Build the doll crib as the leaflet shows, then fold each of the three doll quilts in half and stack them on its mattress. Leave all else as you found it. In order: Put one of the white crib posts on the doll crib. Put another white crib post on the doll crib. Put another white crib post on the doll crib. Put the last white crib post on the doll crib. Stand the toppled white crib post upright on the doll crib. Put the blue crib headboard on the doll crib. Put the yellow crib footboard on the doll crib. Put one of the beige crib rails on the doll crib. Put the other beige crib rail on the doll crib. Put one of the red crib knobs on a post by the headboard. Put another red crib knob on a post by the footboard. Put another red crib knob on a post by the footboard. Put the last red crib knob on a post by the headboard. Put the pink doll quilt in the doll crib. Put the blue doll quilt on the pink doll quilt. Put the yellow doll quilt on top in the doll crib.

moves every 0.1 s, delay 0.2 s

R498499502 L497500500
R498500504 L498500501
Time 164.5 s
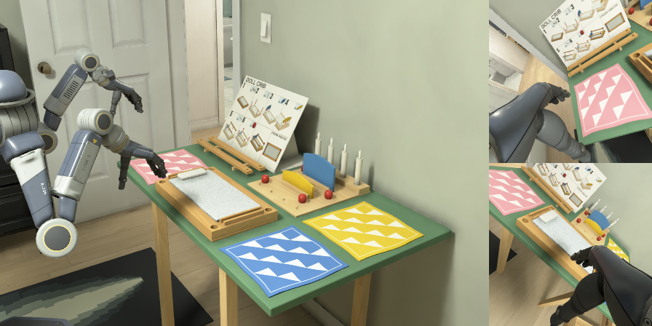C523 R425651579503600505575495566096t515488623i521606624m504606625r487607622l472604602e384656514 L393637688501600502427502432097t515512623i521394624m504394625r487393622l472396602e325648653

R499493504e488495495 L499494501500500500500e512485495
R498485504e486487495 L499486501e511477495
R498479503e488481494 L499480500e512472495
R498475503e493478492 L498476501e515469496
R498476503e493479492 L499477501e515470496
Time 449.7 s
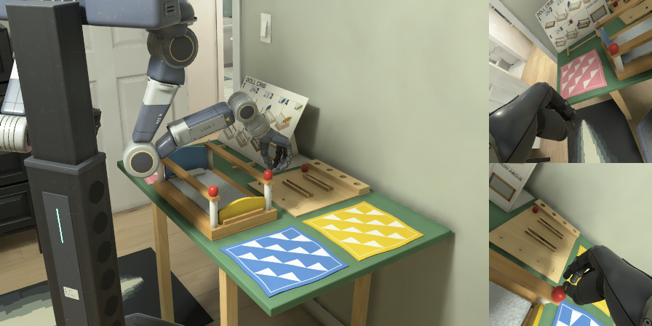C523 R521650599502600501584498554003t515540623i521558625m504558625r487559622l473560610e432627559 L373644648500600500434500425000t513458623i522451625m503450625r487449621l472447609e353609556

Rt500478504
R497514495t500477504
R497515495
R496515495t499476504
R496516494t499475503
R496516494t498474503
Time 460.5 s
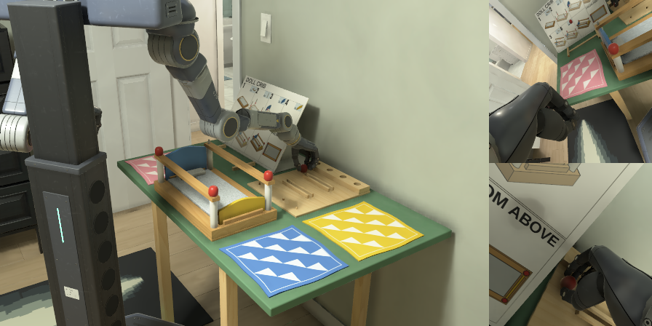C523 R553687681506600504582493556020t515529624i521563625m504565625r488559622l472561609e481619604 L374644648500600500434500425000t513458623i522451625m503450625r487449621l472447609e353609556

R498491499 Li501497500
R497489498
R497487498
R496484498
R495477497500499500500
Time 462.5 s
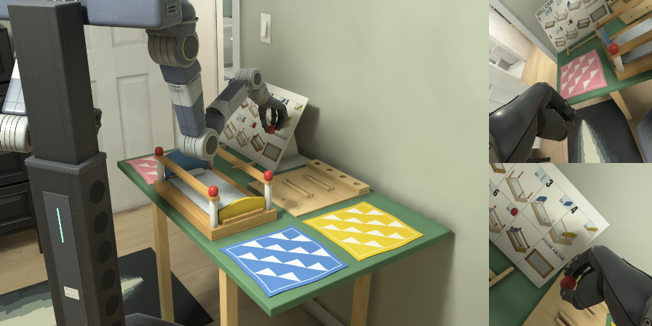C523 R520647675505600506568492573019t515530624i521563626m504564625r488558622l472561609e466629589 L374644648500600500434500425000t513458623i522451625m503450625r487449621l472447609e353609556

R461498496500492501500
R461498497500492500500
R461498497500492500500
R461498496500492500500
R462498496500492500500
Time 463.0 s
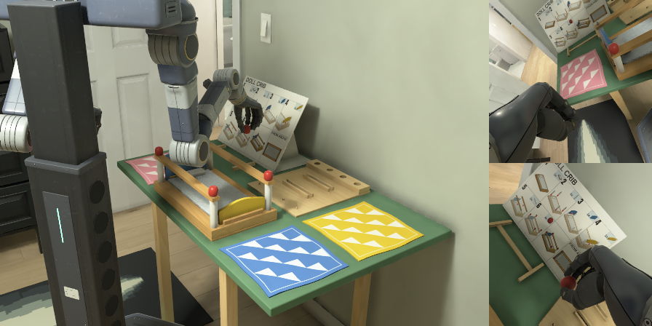C523 R498646673504600507556492583019t515530624i521563626m504564625r488558622l472561609e460631582 L374644648500600500434500425000t513458623i522451625m503450625r487449621l472447609e353609556

R462498497500492501500
R462499497500492501500
R465501496500493500500
R472506497500496500500
R481509498500498500500
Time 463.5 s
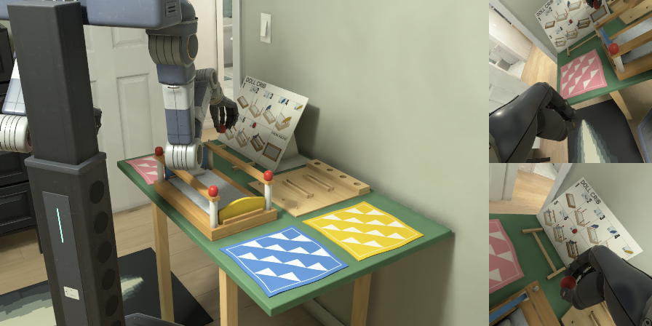C523 R477645672503600507542492590019t515530624i521563626m504564625r488558622l472561609e457632576 L374644648500600500434500425000t513458623i522451625m503450625r487449621l472447609e353609556

R489509498
R495506499
R498502499t500513496
R499500499
hold
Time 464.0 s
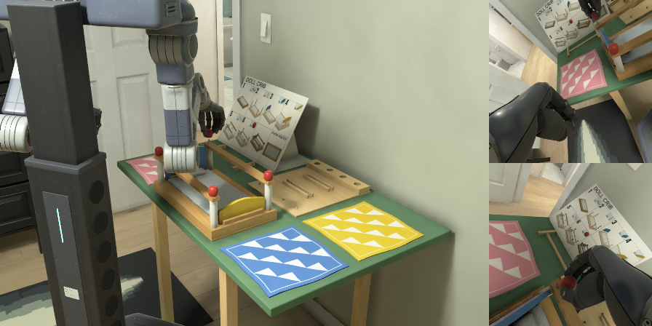C523 R467649671503600507538492592019t515530624i521563626m504564625r488558622l472561609e456632572 L374644648500600500434500425000t513458623i522451625m503450625r487449621l472447609e353609556

hold
R500500500
R501501501
R501502501
R501502501
hold
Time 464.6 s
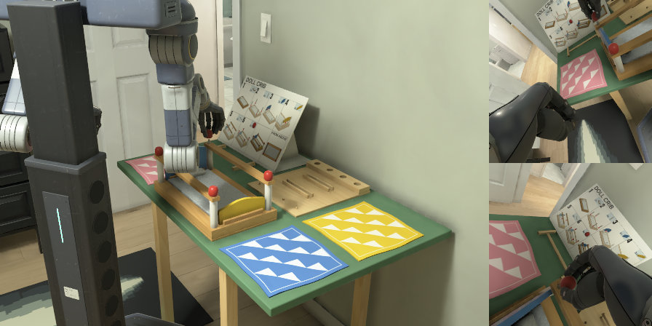C523 R467649672503600507538492592019t515530624i521563626m504564625r488558622l472561609e456632572 L374644648500600500434500425000t513458623i522451625m503450625r487449621l472447609e353609556

R500501500
R499503499
R499503499
R500503499
R500503499
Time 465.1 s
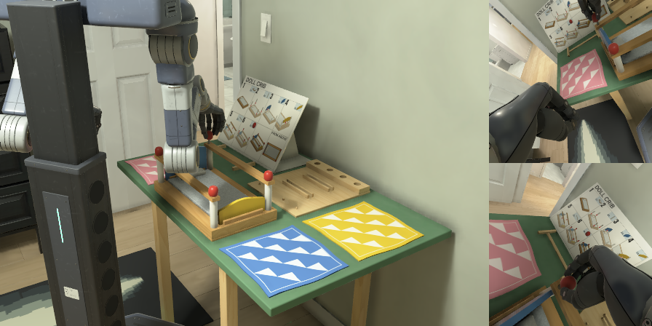C523 R467651672503600507538492592019t515530624i521563626m504564625r488558622l472561609e456632572 L374644648500600500434500425000t513458623i522451625m503450625r487449621l472447609e353609556

R500502499
R500502499
R500503499 Li501497500
R500503499
R500503499
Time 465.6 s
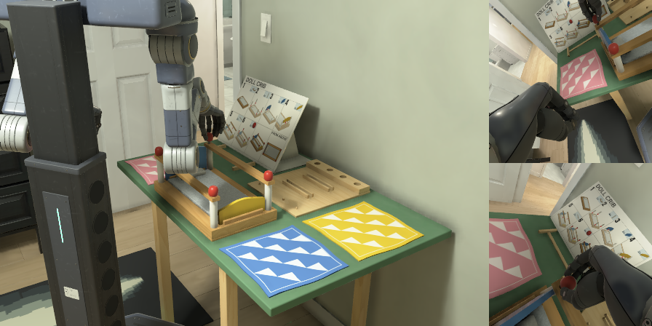C523 R467652672503600507538492592019t515530624i521563626m504564625r488558622l472561609e456632571 L374644648500600500434500425000t513458623i522451625m503450625r487449621l472447609e353609556

R500504499
R500505499
R500500500500500500500
R500499499
hold
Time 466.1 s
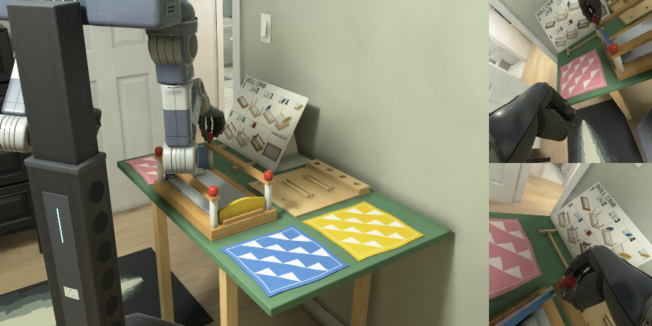C523 R467653672503600508538492592019t515530624i521563626m504565625r488558622l472561609e456632571 L374644648500600500434500425000t513458623i522451625m503450625r487449621l472447609e353609556

Li500498500
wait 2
Rt502518495i500491497
R499503499t504529489i499484494m501491497
R499505499t505536483i499480492m501489496
R500505499499500501500t505536483
R500506499t505536483i499479491m501487495r500499500l500499500
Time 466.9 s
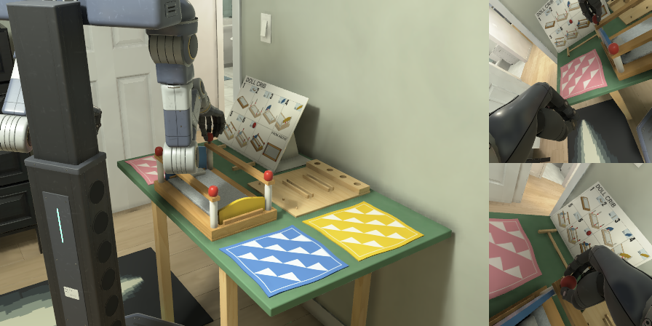C523 R467653672503600508538492592018t515531624i521563625m504565625r488558622l472561609e456632571 L374644648500600500434500425000t513458623i522451625m503450625r487449621l472447609e353609556

R500506499499500500500
R500507499
hold
R500507499
hold
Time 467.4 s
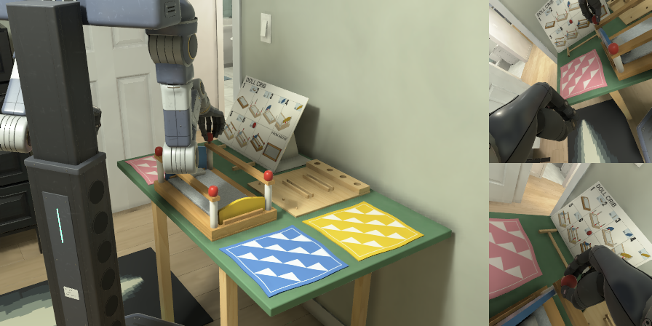C523 R467653672503600508538492592017t515533623i521563625m504566626r488557622l472560609e456632571 L374644648500600500434500425000t513458623i522451625m503450625r487449621l472447609e353609556

R500507498
hold
R500508499
hold
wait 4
R501509498t505539479i499476490m500485494
